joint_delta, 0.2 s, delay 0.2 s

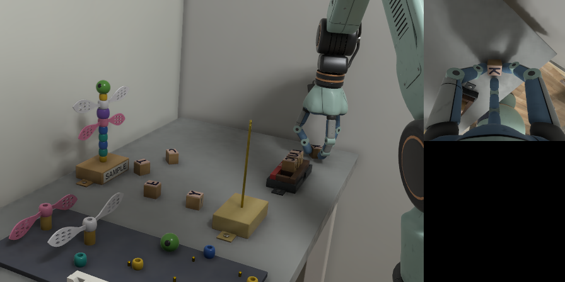R joints 57 24 107 14 44 105, 246 -397 22, 1 -1 -100, -99 -15 0, 27, tips 0 -22 147, 19 12 146, -18 10 146. Torso joints 148. Base. Camera -33 668 407, 43 -84 -34, -87 -48 7

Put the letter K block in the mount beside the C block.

R500476503495520517479t500506498i493495497m506497497 B500500500
